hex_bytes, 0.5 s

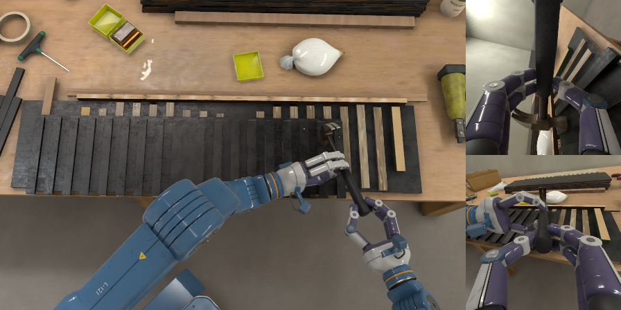R 280 1007 169, -30 30 91, 95 9 29, 13, tips 0 -17 144, 12 13 146, -12 13 146. L 243 1029 269, 95 7 31, -1 98 -20, 18, tips 0 19 145, 12 -16 146, -12 -15 146. Camera 1136, 0 96 27, 100 0 0

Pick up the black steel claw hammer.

800800800800800800FFF8008008008008008008007EF8027FA8058017FA8007F0C638009468758006EE85180070E84D
